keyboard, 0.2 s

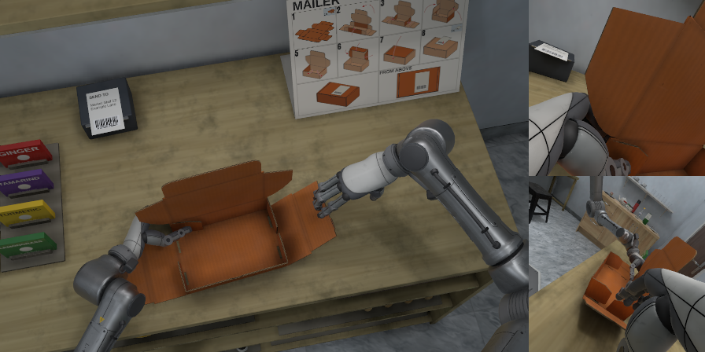R 170 1161 453, -14 99 -3, -96 -14 -25, 104, tips 9 -9 133, 25 112 135, 6 112 136, -11 112 132. L -182 1256 449, 85 46 24, 24 6 -97, 2, tips 16 -34 133, 24 -52 135, 8 -51 136, -11 -51 130. Base. Camera 1298, 0 91 41, 100 0 0

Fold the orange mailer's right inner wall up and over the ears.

R> d10 f8 w2 k1 e2 j4 x14 thumb 1 7 0 index 0 -8 0 middle 0 -7 0 ring 0 -8 0 L> x2 thumb 0 0 1
